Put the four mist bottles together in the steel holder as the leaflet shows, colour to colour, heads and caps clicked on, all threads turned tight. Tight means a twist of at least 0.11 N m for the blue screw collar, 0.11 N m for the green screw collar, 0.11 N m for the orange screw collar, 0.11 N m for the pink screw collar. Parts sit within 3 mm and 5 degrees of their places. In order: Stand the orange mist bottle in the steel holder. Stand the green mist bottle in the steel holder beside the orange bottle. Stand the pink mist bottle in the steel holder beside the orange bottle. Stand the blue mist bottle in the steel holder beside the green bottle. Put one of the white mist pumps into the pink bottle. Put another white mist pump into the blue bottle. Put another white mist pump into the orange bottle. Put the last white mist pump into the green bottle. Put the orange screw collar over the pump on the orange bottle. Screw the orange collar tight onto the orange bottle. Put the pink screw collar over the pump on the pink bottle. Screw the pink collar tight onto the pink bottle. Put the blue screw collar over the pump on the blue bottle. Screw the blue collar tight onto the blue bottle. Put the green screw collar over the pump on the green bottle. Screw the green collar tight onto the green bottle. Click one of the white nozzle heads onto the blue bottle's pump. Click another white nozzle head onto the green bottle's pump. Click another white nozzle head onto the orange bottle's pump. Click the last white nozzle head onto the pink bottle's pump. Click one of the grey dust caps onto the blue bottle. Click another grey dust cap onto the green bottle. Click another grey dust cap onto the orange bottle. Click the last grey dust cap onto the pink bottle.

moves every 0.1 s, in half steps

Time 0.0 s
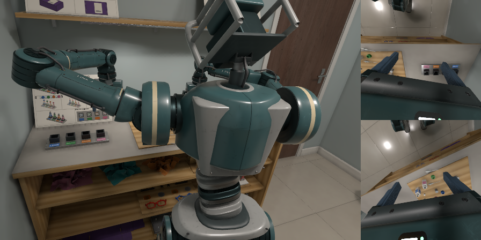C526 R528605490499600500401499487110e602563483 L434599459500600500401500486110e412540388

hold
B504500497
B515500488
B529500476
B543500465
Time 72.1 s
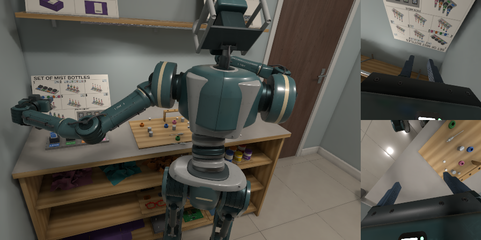C526 R558605541499600500401499516110e627563513 L351604492488510599401500488035e430600418

L500456500
L500478500
hold
hold
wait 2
L500500500500502500500
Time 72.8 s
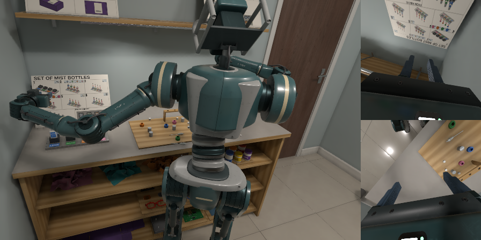C526 R558605541499600500401499516110e627563513 L351600492488509599401500488035e430599418

L504496507498504501500
L510488522494508502500
L518480539490512503500
L527472557485518504500
L540468572479522506500e473468522
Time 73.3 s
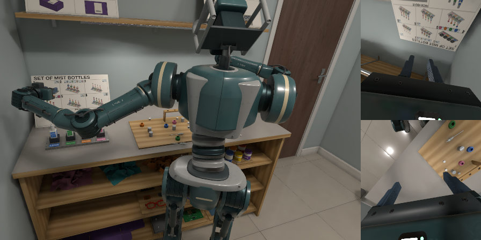C526 R558605541499600500401499516110e627563513 L355595501498518598400497499035e427594420

L554468587473528507500
L567472598469530508500
L584478608463534508500e460444546
L600492612455536510500e463444555
L614508611452536513500e464442565
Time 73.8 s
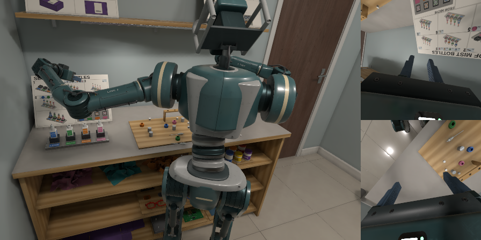C526 R558605541499600500401499516110e627563513 L376590528523550583405495530035e417581430

L629524606448538516500
L640540598445536519500
L649556585444536523500
L655570569445536527500
L656580552449536528500
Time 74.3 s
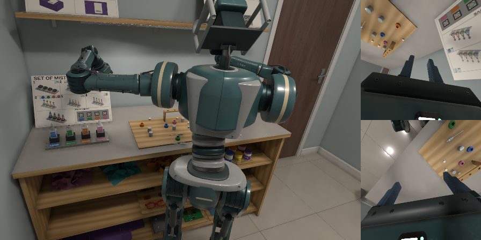C526 R558605541499600500401499516110e627563513 L414603552530587538420501561035e410567454

L656586535454536531500
L658588520461536531500
L654586505469536531500
L653584493475538529500
Re501500502 L646578480482536525500e539534601
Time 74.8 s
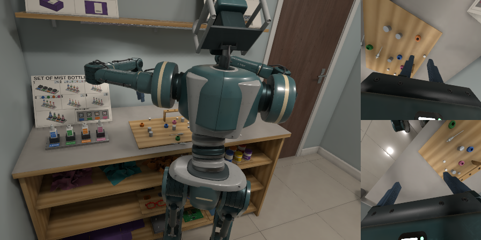C526 R558605541499600500401499516110e627563513 L455626555509600502444504583035e414567484

L641572471487534522500e545546594
L639568461492532517500e548556580
L631556457497532511500e552554571
L621548449500528506500e550554557
L612540446501524504500e552556548
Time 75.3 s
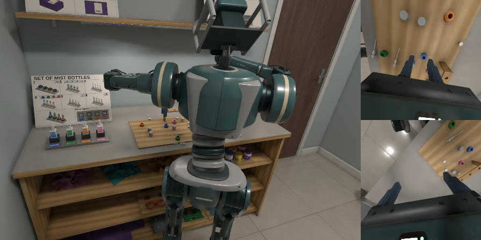C526 R558605541499600500401499516110e627563513 L490642544496600496469502595035e427581505

L602530446502520499500e550552539
L589522452503518497500e545546529
L577518455503514495500e543546522
L562512461503510495500e535540514
L551506466503508495500e525530510
